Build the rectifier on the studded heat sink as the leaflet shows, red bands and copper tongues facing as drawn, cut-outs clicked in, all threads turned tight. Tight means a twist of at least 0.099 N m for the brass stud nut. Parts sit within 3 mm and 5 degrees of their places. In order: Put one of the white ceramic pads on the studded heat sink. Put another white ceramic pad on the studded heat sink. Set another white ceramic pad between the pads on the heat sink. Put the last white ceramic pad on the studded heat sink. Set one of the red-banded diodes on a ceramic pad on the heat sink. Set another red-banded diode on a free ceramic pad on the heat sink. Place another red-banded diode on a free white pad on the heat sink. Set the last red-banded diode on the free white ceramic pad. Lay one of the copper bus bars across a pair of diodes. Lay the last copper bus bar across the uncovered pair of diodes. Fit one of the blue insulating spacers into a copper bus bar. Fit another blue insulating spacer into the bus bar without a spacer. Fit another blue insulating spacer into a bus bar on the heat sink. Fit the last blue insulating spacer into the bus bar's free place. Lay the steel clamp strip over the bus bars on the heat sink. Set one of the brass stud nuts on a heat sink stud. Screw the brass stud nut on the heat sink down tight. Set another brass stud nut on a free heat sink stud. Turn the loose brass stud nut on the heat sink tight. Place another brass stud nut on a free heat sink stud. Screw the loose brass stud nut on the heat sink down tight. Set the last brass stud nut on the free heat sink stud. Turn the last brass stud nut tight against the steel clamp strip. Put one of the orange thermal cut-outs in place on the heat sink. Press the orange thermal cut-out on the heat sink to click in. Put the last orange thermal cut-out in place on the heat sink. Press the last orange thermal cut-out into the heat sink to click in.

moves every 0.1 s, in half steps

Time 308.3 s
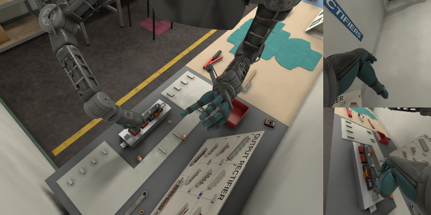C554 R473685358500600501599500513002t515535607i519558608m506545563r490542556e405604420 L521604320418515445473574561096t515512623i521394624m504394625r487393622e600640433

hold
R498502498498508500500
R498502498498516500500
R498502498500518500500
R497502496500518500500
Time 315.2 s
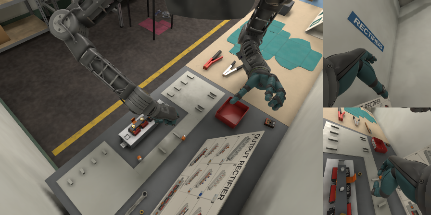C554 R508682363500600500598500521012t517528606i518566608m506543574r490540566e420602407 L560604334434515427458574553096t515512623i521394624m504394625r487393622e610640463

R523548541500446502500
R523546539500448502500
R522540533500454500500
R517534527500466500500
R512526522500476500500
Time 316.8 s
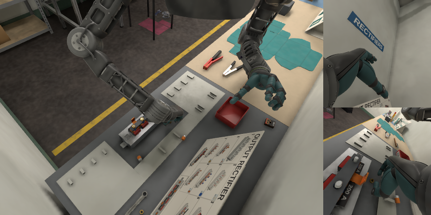C554 R515698375500600500575500566012t517528606i517567608m506543574r490540566e432612401 L560604334434515427459574553096t515512623i521394624m504394625r487393622e610640463

R496506503
R493512505500496500500e500498498
R493522507500494500500e505500495
R495526505500494500500e509506496
R497524505
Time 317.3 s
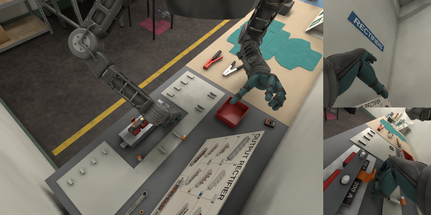C554 R513703376500600500572499569012t517528606i517567608m506543574r490540566e433612400 L560604334434515427459574553096t515512623i521394624m504394625r487393622e610640463

R498518502
hold
hold
Rt500505500i500495500
hold
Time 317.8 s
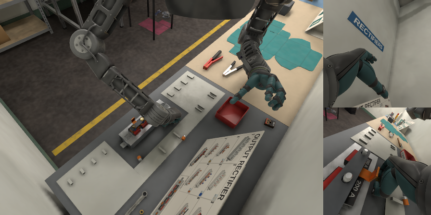C554 R513705376500600500572499569009t517530607i518564608m506543574r490540566e434613400 L560604334434515427459574553096t515512623i521394624m504394625r487393622e610640463

Ri500495500
Ri501495500
Ri500495500
Rt501501500i501495500
Rt500503500i500497500
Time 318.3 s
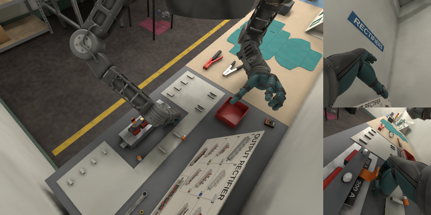C554 R513705376500600500572499569003t517533607i518558608m506543574r490540566e434613400 L560604334434515427459574553096t515512623i521394624m504394625r487393622e610640463

Rt500501499i500499499
Rt500503498i500497498m500500497r500500498
Ri501496497r500500497
Rt501504498i501495498m500500497
Rt501504498m500500497r500500497
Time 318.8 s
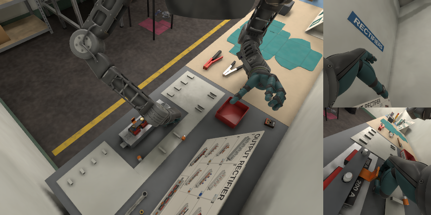C554 R513705376500600500572499569002t517533606i519558608m506543571r490540563e434613400 L560604334434515427459574553096t515512623i521394624m504394625r487393622e610640463

Rm500500497r500500497
Rm500500497
Rm500500497r500500497
hold
R500492500m500500497r500501497
R500480502
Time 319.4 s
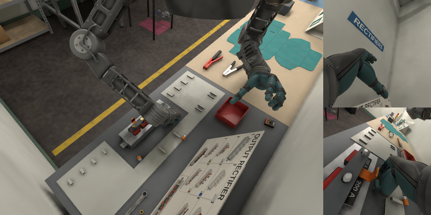C554 R513704376500600500572499569002t518534606i519558608m506543566r490540559e434613400 L560604334434515427459574553096t515512623i521394624m504394625r487393622e610640463

R500462500
R500448500500502500500m500501498r500501499
R496438501500520500500
R492434503500538500500
R483438509500552500500m500501499r500501499
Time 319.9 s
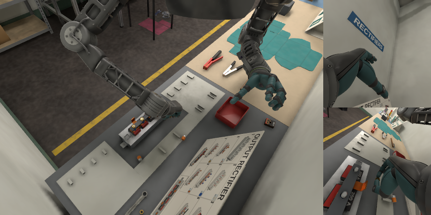C554 R513690377500600500581500558002t518534606i519558608m506544563r490542557e426607404 L560604334434515427459574553096t515512623i521394624m504394625r487393622e610640463

R478444514500560500500
R467456522500562500500
R458468528500562498500
R454478528502558498500
R456486528502552500500
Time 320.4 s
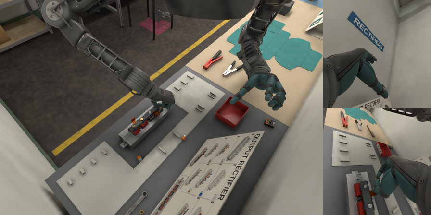C554 R503679383500600500600500506003t518534606i519558608m506545562r490543556e410595422 L560604334433515427459574553096t515512623i521394624m504394625r487393622e610640463

R465496522500540500500
R473506517500528500500
R485512509500518500500
R494514503500510500500
R498514500500504500500
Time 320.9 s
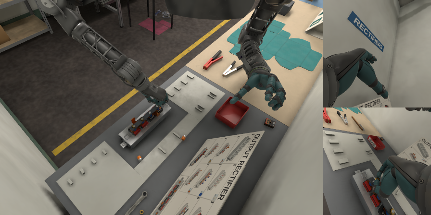C554 R497680386500600500598500481003t518534606i519558608m506545562r490543556e406590430 L560604334434515427459574553096t515512623i521394624m504394625r487393622e610640463

R500514500500502500500
R500508500
hold
R500500500
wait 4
R502502500
R504506499
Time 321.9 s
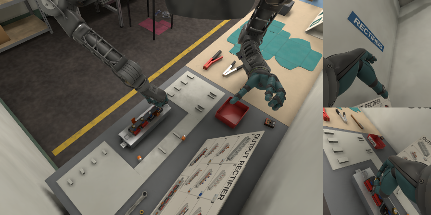C554 R497682386500600500598500480003t518534606i519558608m506545562r490543556e406591430 L560604334434515427459574553096t515512623i521394624m504394625r487393622e610640463

R504508499
R502508500
R500508498
R500508500
R500506500
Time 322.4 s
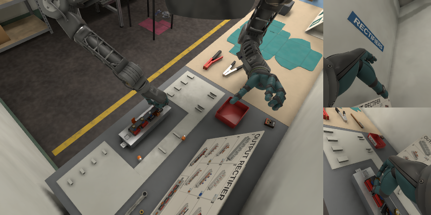C554 R498684386500600500598500480003t518534606i519558608m506545562r490543556e407592429 L560604334434515427459574553096t515512623i521394624m504394625r487393622e610640463

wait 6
Rt500502499i501497499
Rt500500499i500499500
Rt500498500i500502500
Rt500496501i499504500
Rt500497501
Rt500498500
R501500508t500501500i500502500m500499505r500499504
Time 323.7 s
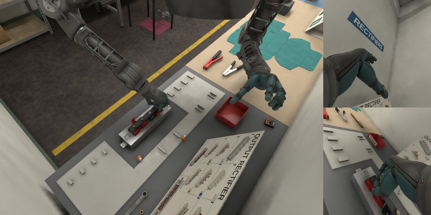C554 R498685386500600500598500480008t518530607i518561608m506545562r490543556e407592429 L560604334434515427459574553096t515512623i521394624m504394625r487393622e610640463

R502504520m500499506r500498506
R493504517r500497507
R478502500m500500506r500499506
R476500480m500500505r500500504
R488500468m500499505
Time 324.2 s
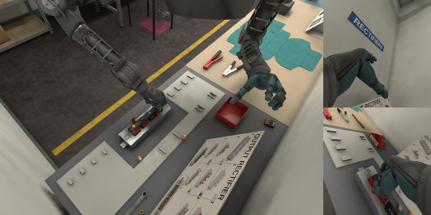C554 R495685388500600501598500481008t518531607i518565608m506544571r490540565e406590431 L560604334434515427459574553096t515512623i521394624m504394625r487393622e610640463

R503500461e508508476
R519500468i500496499
R530500497
R530500523
R512500534r500500501
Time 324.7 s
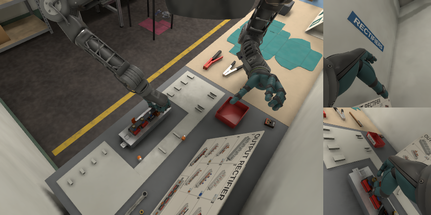C554 R500685384500600500598500480009t515529607i518562608m506543574r490540565e408594427 L560604334434515427459574553096t515512623i521394624m504394625r487393622e610640463

R495500540t503503499
R485502531
R472500505t502503498
R470498479t500500499
R486500464
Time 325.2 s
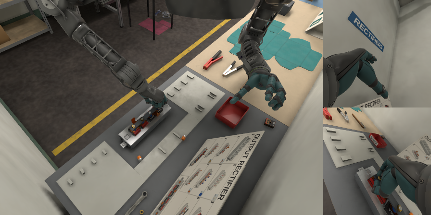C554 R495685388500600501598500481006t518532606i518564608m506543574r490540566e406590430 L560604334434515427459574553096t515512623i521394624m504394625r487393622e610640463

R505500460t500499500
R516500467
R528500495
R530500523
R514500534
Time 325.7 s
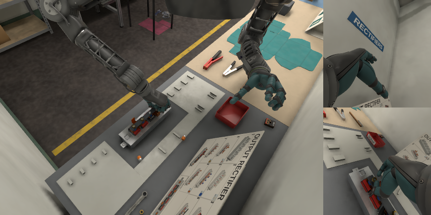C554 R499685383499600500598500480007t515530606i518562608m506543574r490540566e408594427 L560604334434515427459574553096t515512623i521394624m504394625r487393622e610640463

R497500541t502501500
R486502535t504502500
R475500506t503502499
R471498477t501501500
R486500464
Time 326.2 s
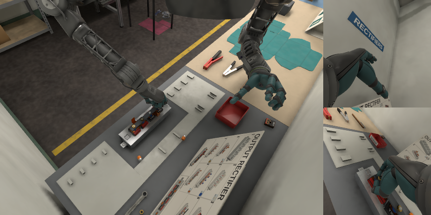C554 R496685388500600501598500481007t518532606i518564609m506543574r490540566e406590430 L560604334434515427459574553096t515512623i521394624m504394625r487393622e610640463

R503500461t499499500
R517500471
R528500497
R530500523
R514500534
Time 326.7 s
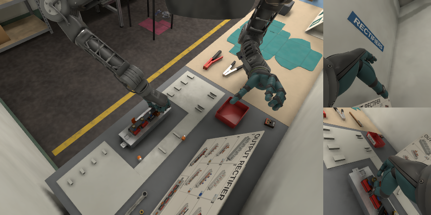C554 R500685384499600500598500480008t515530607i518562608m506543574r490540566e408594427 L560604334434515427459574553096t515512623i521394624m504394625r487393622e610640463

R497500541
R486502535t505502499
R473500507
R470500477t501501500
R486500464
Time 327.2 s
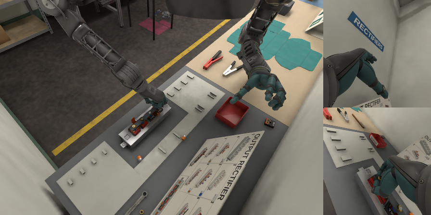C554 R495685388500600501598500481007t518531607i518564608m506543574r490540566e406590430 L560604334434515427459574553096t515512623i521394624m504394625r487393622e610640463

R505500460t499500500i499499499
R517500469i499497499
R528498495i500498499
R530500523i500499500
R514500534
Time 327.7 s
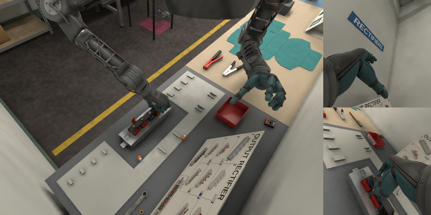C554 R500685383499600499598500480008t515530607i518562608m506543574r490540566e408594427 L560604334434515427459574553096t515512623i521394624m504394625r487393622e610640463

R495502541
R484502535t505502499
R475502508
R472500479
R486500464t499500500e501496484
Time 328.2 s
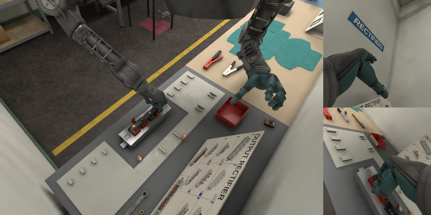C554 R496685388500600501598500481007t518532606i518564608m506543574r490540566e406590431 L560604334434515427459574553096t515512623i521394624m504394625r487393622e610640463

R503500461t499500500
R517498469
R528498497
R530500523
R514502534
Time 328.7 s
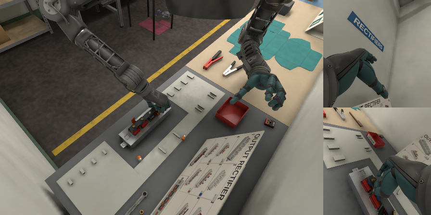C554 R500685384500600500598500480008t515530607i518563608m506543574r490540566e408593427 L560604334434515427459574553096t515512623i521394624m504394625r487393622e610640463

R497502539t503501499
R484502533t505502499
R473502509t504502499
R472500479t501501500
R486498464
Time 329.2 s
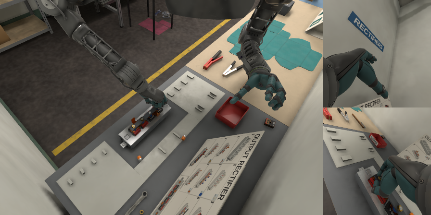C554 R496685388500600501598500481007t518531606i518564608m506543574r490540566e406590430 L560604334434515427459574553096t515512623i521394624m504394625r487393622e610640463

R505498459t499500500
R517500469
R528500497
R530500523
R514500534
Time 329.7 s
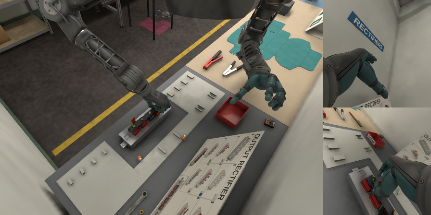C554 R500685384500600500598500480008t515530607i518563608m506543574r490540566e408593427 L560604334434515427459574553096t515512623i521394624m504394625r487393622e610640463

R497500539
R484502535t505502499
R473502509t504502499
R472500479t501501500
R486498464
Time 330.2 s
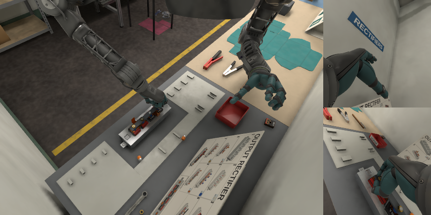C554 R496685389500600501598500481007t518531607i518564608m506543574r490540566e406590430 L561604334434515427459574553096t515512623i521394624m504394625r487393622e610640463

R503498457t499500500
R518498462
R528500495
R529502523
R514500534
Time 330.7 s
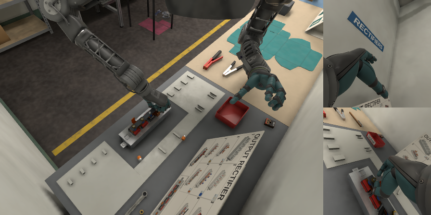C554 R499685383499600499598500480008t514530607i518563608m506543574r490540566e408593427 L560604334434515427459574553096t515512623i521394624m504394625r487393622e610640463

R497500541t504501499
R493502540
R496502521t505502498
Rt501501500
hold
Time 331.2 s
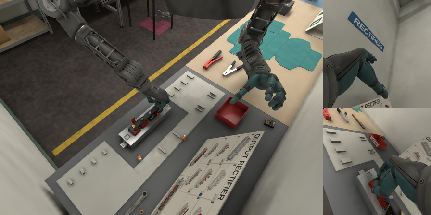C554 R498685389500600500598500480007t519531606i518563608m506543574r490540566e407591430 L560604334434515427459574553096t515512623i521394624m504394625r487393622e610640463

hold
R484500493t499500500
R473500483
R479500471
R493502461
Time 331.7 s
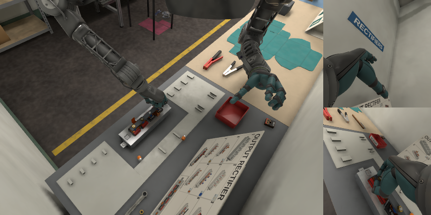C554 R496685388501600501598500481007t518531606i518565608m506543574r490540566e406590430 L561604334434515427459574553096t515512623i521394624m504394625r487393622e610640463

R506500456
R523500480
R533500513
R526500530
R505500538
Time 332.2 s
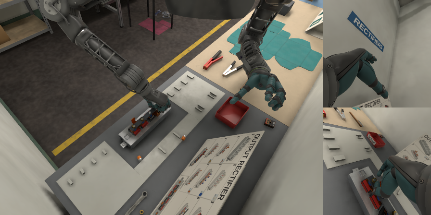C554 R499685384499600499598500480008t513530608i518563608m506543574r490540566e408594427 L560604333434515427458574553096t515512623i521394624m504394625r487393622e610640463

R491502542t505501499
R480502526t507502498
R470502493t503501499
R476498468t500501500
R493500461t499500500e504502479
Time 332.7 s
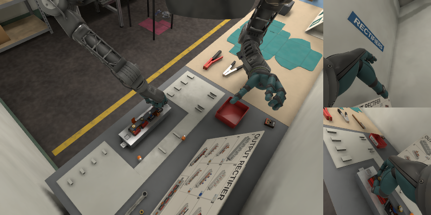C554 R496685388501600501598500481007t519532606i518565608m506543574r490540566e406590430 L561604334434515427459574553096t515512623i521394624m504394625r487393622e610640463

R509500458
R525500479
R531500513
R524500530
R505500538
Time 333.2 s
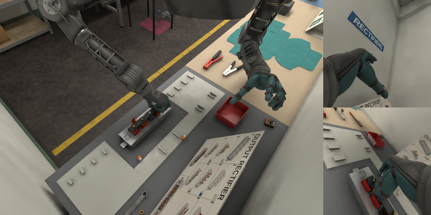C554 R499685384499600499598500481008t513530607i518563608m506543574r490540566e408593426 L560604333434515427458574553096t515512623i521394624m504394625r487393622e610640463

R491502542t505501499
R479502528t507502499
R470502493
R478498467t500501500
R495498460t499500500
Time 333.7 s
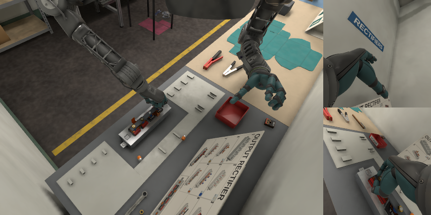C554 R496685388501600501598500481007t519532606i518564608m506543574r490540566e406590429 L561604334434515427459574553096t515512623i521394624m504394625r487393622e610640463

R508498456
R522500476
R530500511
R524500532
R505500538
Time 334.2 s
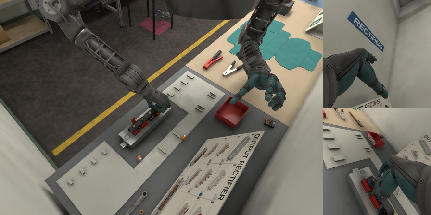C554 R500685384499600499598500481008t513530607i518563608m506543574r490540566e408593427 L560604333434515427458574553096t515512623i521394624m504394625r487393622e610640463

R489502543t506501499
R479502528
R470502493t503501499
R478500467t500501500
R495500460t499500500
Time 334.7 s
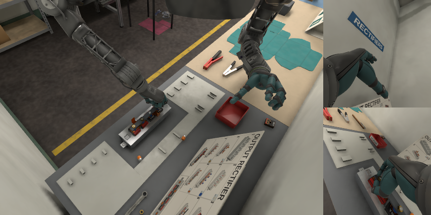C554 R496685388501600501598500481007t519531606i518564608m506543574r490540566e406590429 L561604334434515427459574553096t515512623i521394624m504394625r487393622e610640463

R508498456
R522498478
R531500513
R524502532
R505500538
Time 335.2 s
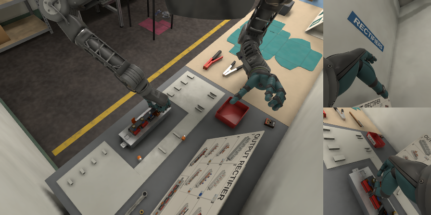C554 R500685384499600499598500480008t513530607i518563608m506543574r490540566e408593427 L560604333434515427458574553096t515512623i521394624m504394625r487393622e610640463

R489502543t505501499
R479504528t507502498
R470502493
R478498467t500501500
R495498460
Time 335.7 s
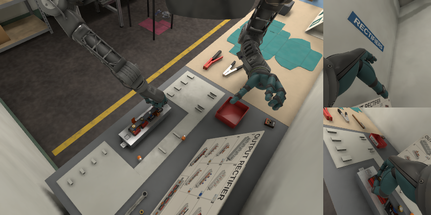C554 R496685388501600501598500481007t518531606i518564608m506543574r490540566e406590430 L561604334434515427459574553096t515512623i521394624m504394625r487393622e610640463

R508498456
R522500478i500497499e510516478
R531500513e508512486
R524500530
R505500538i500501500
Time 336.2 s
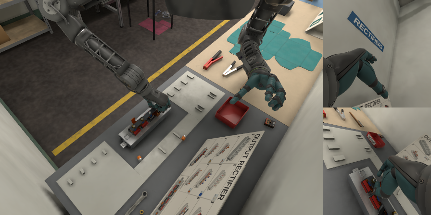C554 R500685384499600499598500480008t513530607i518562608m506543574r490540566e408593426 L560604333434515427458574553096t515512623i521394624m504394625r487393622e610641463

R489502543t506502499i500501500
R479502528
R470502493
R478500467t500500499i500499500
R495500460t499500500i500499500
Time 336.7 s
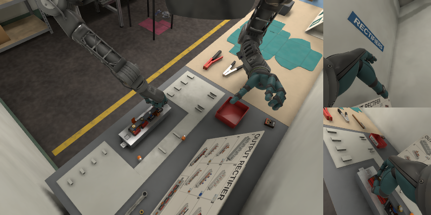C554 R496685388501600501598500481007t519531606i519564607m506543574r490540566e406589429 L561604334434515427459574553096t515512623i521394624m504394625r487393622e610641463

R508498456i499498500
R519496460
R529500503
R524502534
R503500540
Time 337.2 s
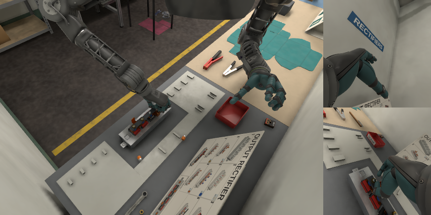C554 R500685384499600499598500480008t513530607i518562608m506543574r490540566e408593426 L560604333434515427458574553096t515512623i521394624m504394625r487393622e610641463

R491502540t506502499
R492504522t508502498
R491502485t503501499
R494498475t500500499
Rt499500500
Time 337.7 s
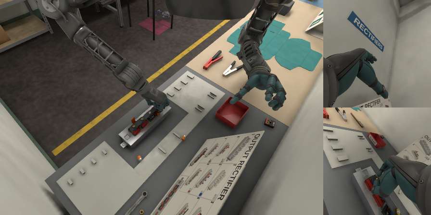C554 R498685385500600500598500480006t519532606i518562608m506543574r490540566e407591428 L560604333434515427459574553096t515512623i521394624m504394625r487393622e610641463

hold
hold
hold
hold
hold
